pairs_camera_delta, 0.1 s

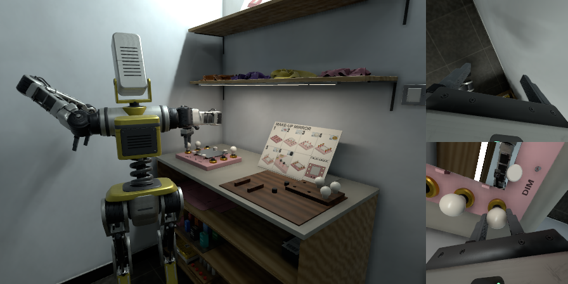R -175 24 1722, 1 97 23, -34 22 -91, 39. L -739 22 1383, -33 92 21, -1 -23 97, 110. Base. Camera 493, -1 -97 -22

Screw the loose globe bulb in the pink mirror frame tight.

R: position x=+0 y=+1 z=+0 rotation rx=+0.1 ry=+12.5 rz=+2.9 grip=-4 | L: position x=+0 y=+0 z=+0 | base forward=+0 left=+0 turn_left=+0.0
